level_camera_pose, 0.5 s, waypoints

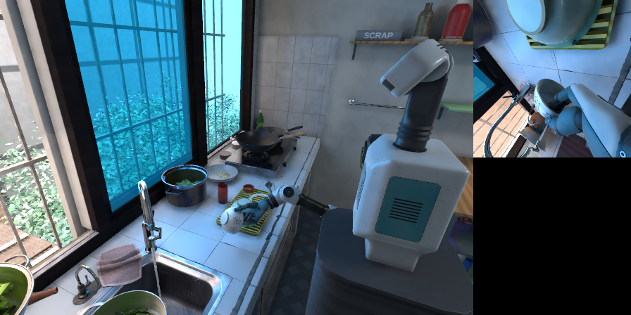R 10 644 886, -92 -22 -32, -23 97 0, 0, tips 14 39 124, 24 53 125, 6 54 126, -10 43 56, -22 42 51. Base. Camera 819, 1 41 91, 100 -2 0
R502661471408478468477597500000t500500500i500500500m500500500r500500500l500500500 B500500500

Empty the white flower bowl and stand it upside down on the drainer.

Rt502518493i498493497m500494497l501500501
